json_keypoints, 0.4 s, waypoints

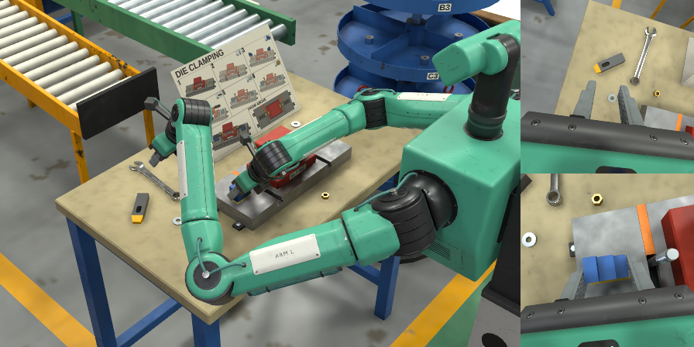R 617 164 64, 58 -1 -81, -1 -100 0, 52. L 695 360 244, 57 6 -82, 10 -99 0, 32. Base. Camera -400 1186 1245, 53 -58 -62, -74 -67 -1
{"right": {"points": [547.1, 164.8, 161.0, 617.5, 200.3, 63.6, 617.0, 127.9, 63.8]}, "left": {"points": [626.7, 353.0, 342.4, 697.8, 334.0, 244.0, 692.5, 386.1, 244.1]}, "base": [0.0, 0.0, 0.000]}

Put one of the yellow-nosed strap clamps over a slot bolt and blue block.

{"right": {"points": [547.3, 164.6, 174.7, 617.8, 208.4, 77.2, 617.2, 118.7, 77.7]}, "left": {"points": [670.3, 362.7, 299.3, 724.9, 322.1, 193.0, 734.1, 399.7, 196.9]}, "base": [0.1, -0.2, 0.000]}
